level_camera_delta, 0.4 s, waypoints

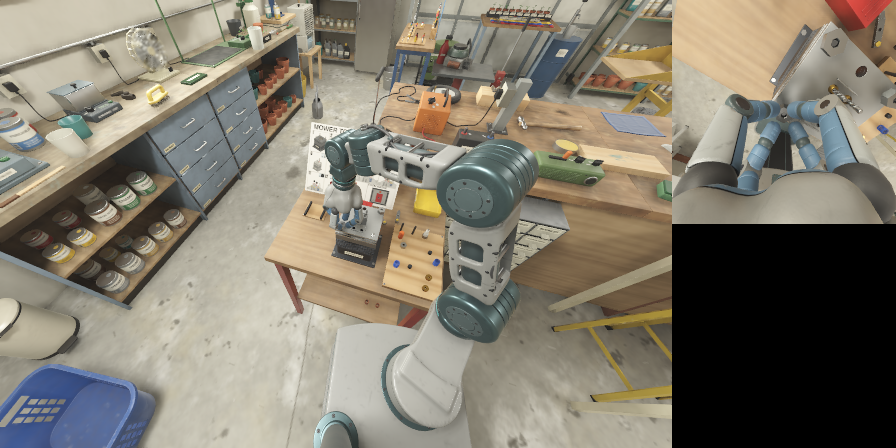R 20 560 437, 0 100 0, 88 0 -48, 23, tips 0 -20 158, 19 0 157, 0 21 158, -20 0 157. Base. Camera 749, 0 80 60, 100 0 0

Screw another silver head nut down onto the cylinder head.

R499498500500402500491t500503500i497500500m500495499r502500501
